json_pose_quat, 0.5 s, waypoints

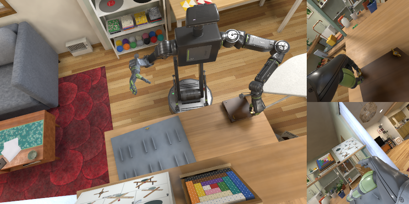R 315 -397 1211, 79 61 -8, 60 -73 32, 96, tips 15 -12 123, 21 106 124, 4 106 125, -13 107 122, -28 104 102. L 478 333 909, 0 1 -100, -97 -24 0, 6, tips 17 -32 125, 15 -63 126, 6 -43 74, -10 -40 66, -21 -39 59. Base. Camera 893 -238 2226, -41 -9 -91, 9 99 -14
{"right": {"position": [0.315, -0.397, 1.211], "rotation": [0.112, -0.645, -0.349, -0.670], "gripper": 0.096, "thumb": [0.015, -0.012, 0.123], "index": [0.021, 0.106, 0.124], "middle": [0.004, 0.106, 0.125], "ring": [-0.013, 0.107, 0.122], "little": [-0.028, 0.104, 0.102]}, "left": {"position": [0.478, 0.333, 0.909], "rotation": [0.004, -0.787, 0.617, 0.002], "gripper": 0.006, "thumb": [0.017, -0.032, 0.125], "index": [0.015, -0.063, 0.126], "middle": [0.006, -0.043, 0.074], "ring": [-0.010, -0.040, 0.066], "little": [-0.021, -0.039, 0.059]}, "base": [0.000, 0.000, 0.000]}

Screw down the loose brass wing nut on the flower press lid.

{"right": {"position": [0.316, -0.397, 1.211]}, "left": {"position": [0.479, 0.334, 0.910], "rotation": [0.003, -0.510, 0.860, 0.000], "thumb": [0.014, -0.031, 0.124], "index": [0.015, -0.060, 0.125], "little": [-0.021, -0.039, 0.060]}}
